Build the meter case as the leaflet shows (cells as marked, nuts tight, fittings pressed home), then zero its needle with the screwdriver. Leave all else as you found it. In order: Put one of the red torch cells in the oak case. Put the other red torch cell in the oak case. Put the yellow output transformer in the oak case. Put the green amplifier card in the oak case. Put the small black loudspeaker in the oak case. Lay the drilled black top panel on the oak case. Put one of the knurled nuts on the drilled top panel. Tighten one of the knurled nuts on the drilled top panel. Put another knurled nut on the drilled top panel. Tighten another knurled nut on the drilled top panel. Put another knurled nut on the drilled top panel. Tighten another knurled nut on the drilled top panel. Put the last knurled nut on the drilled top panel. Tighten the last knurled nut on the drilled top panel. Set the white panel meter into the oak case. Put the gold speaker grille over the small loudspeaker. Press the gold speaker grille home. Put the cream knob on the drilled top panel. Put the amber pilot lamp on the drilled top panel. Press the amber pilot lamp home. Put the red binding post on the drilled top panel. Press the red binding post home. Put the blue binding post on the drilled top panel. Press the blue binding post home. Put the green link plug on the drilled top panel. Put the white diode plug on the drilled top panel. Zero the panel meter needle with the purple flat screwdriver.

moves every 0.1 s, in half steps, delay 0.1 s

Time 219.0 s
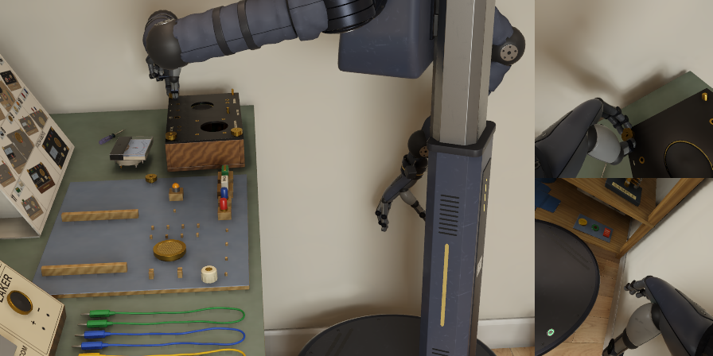C526 R584779757532594489411534532096t515488623i521606624m504606625r487607622l472604602e637661753 L441684759500600500509500400014t519468624i524438625m505440625r490457556l478458551e454623657

hold
hold
Lt496471487
L504498501500504500500
L503500500500516500500
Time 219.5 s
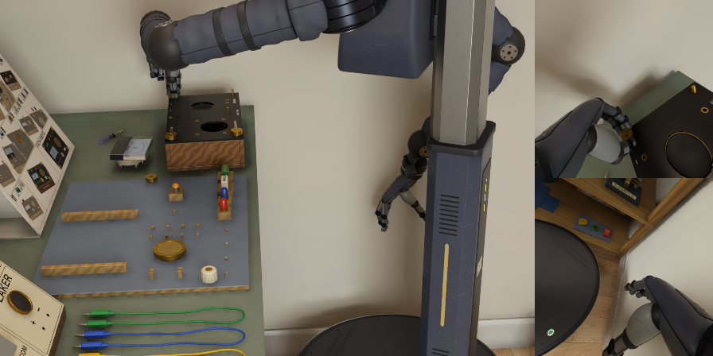C526 R584779757532594489411534532096t515488623i521606624m504606625r487607622l472604602e637661753 L441684759500600500504500400013t520467623i524438625m504441625r490457556l479458551e454624658

L504500501500528500500t494471487
L504498501500524500500
hold
hold
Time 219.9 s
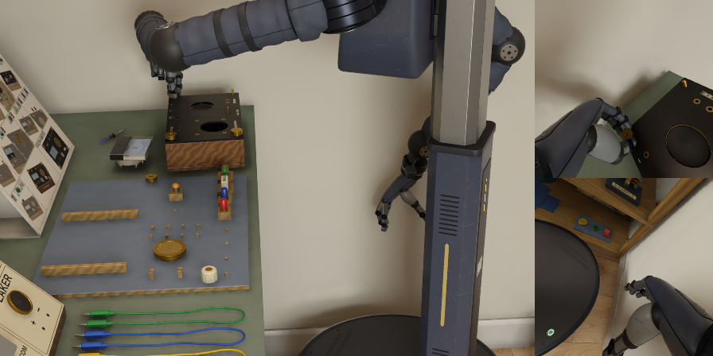C526 R584779757532594489411534532096t515488623i521606624m504606625r487607622l472604602e637661753 L441684759500600500490500401013t520467623i524438625m504441624r490457556l479458551e455625659

Lt492471487m501513494
Lt494478491i498514495m501510496
Lt497492498i499505499m501503499
Lt500501500i500499500m500499500
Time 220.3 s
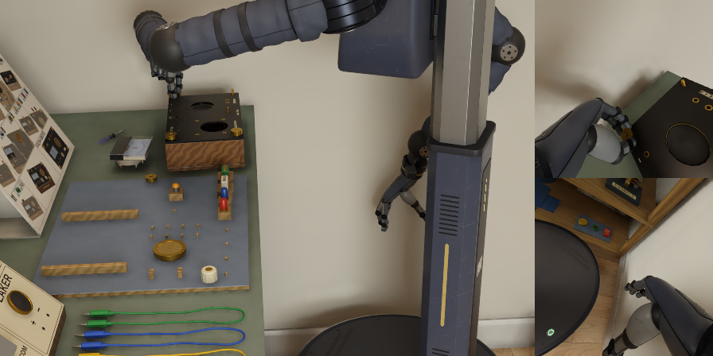C526 R584779757532594489411534532096t515488623i521606624m504606625r487607622l472604602e637661753 L441684759500600500489500401013t520468623i524438625m504441625r490457556l479458551e455625659

Lt500502500i500498500m500498500
Lt499503500i500497500m500497500
Lt499504500i500496500m500496500
L503500500t496507500i500495499m501492499r500502503l500500503
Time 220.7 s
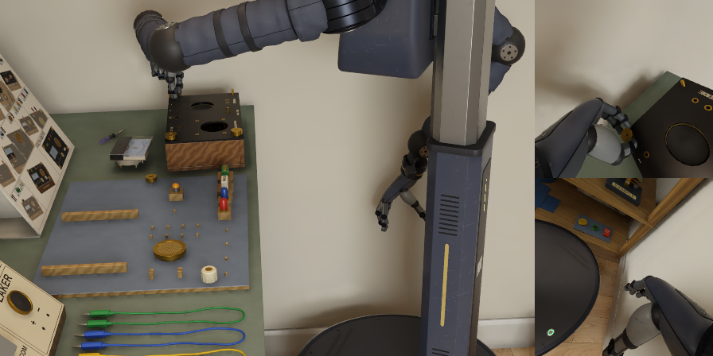C526 R584779757532594489411534532096t515488623i521606624m504606625r487607622l472604602e637661753 L441684759500600500489500401020t521471624i524435626m504437625r490457556l479458551e455625659

Lt496505500m501492499l500501503
Lt496503501i500498500m502495500r500502507l501502506
Lr500501504l500501504
Lt498500501l500500503
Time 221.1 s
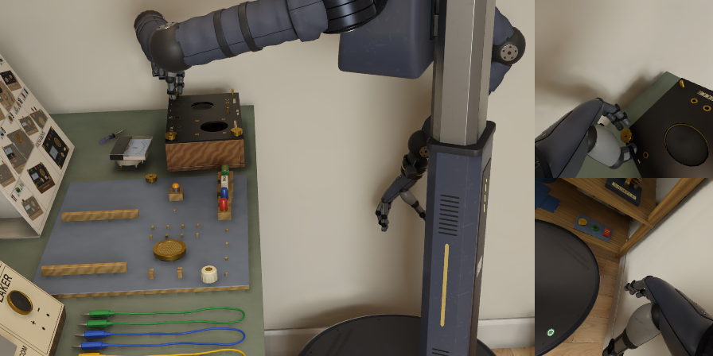C526 R584779757532594489411534532096t515488623i521606624m504606625r487607622l472604602e637661753 L441684759500600500488500401031t517476624i524430625m506430625r490459561l479460555e455625659

Lt499500500r500500502l500500502
L500496500
L500480500r500500502
L500466500r500500502l500500501
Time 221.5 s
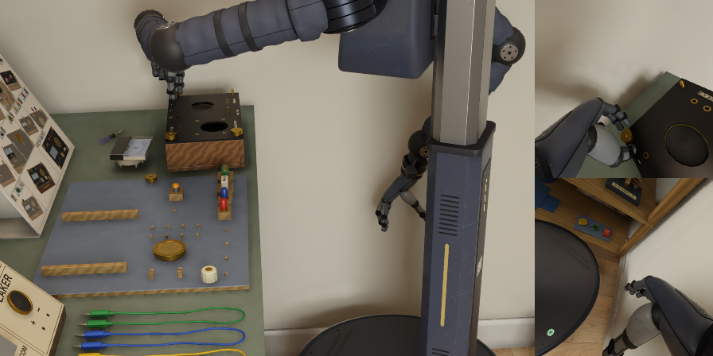C526 R584779757532594489411534532096t515488623i521606624m504606625r487607622l472604602e637661753 L441684759500600500489500401031t516476625i524430626m506430625r490459564l478460558e455625659

L500474500r500500502
Ll500501501
hold
L498500499
L499496494
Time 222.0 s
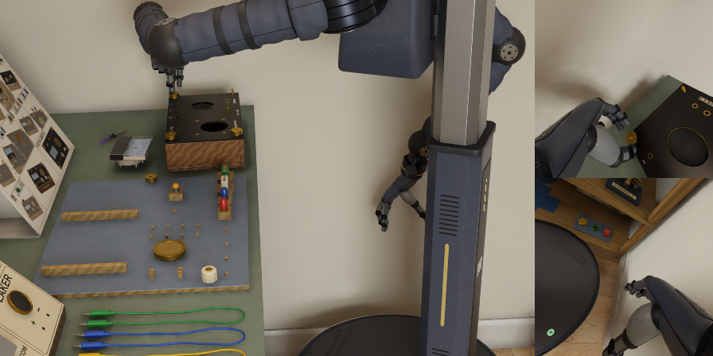C526 R584779757532594489411534532096t515488623i521606624m504606625r487607622l472604602e637661753 L441680759500600500489500401031t515476625i524430626m506430625r490459566l478461559e454623659

L500486477500494500500
L497478455500488500500e488478450
L494486427500482500500e488476425
L491498407500478500500
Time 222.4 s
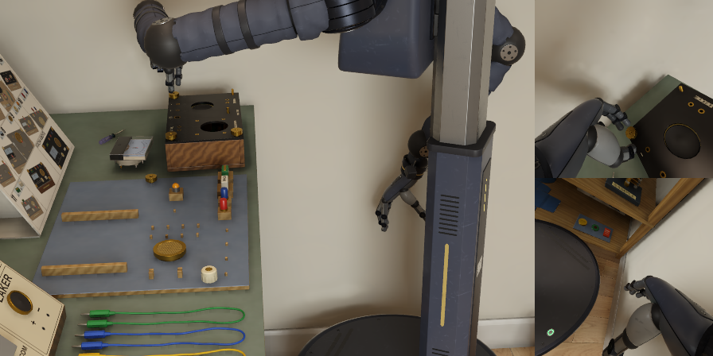C526 R584779757532594489411534532096t515488623i521606624m504606625r487607622l472604602e637660753 L441676752500600500495500400031t515476625i524430626m506430625r490459566l478461559e452619648

L492508397500476500500
L493508395498476499500
L493508398498476499500
L492508400500476500500
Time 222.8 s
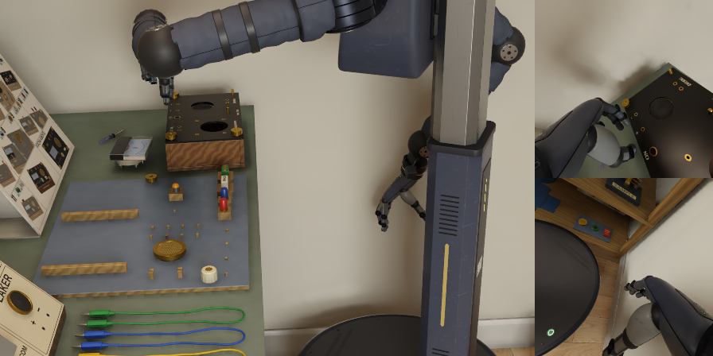C526 R584779757532594489411534532096t515488623i521606624m504606625r487607622l472604602e637661753 L439678733500600500510500401031t515476625i524430626m506430625r490459566l478461559e454619631

L493508398500476500500
L493508398498476499500e533486409
L493508398498476499500e537484417
L492506400500476500500e544486418
